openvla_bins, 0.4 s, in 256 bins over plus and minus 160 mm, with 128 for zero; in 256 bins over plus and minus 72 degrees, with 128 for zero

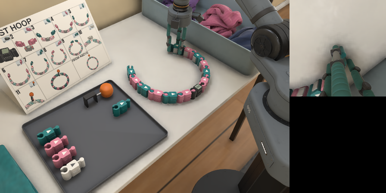R 143 -225 1233, -2 69 73, -62 -58 53, 45. Base. Camera 766, 3 -68 -73

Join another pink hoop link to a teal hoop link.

128 126 125 128 128 128 91 128 128 128
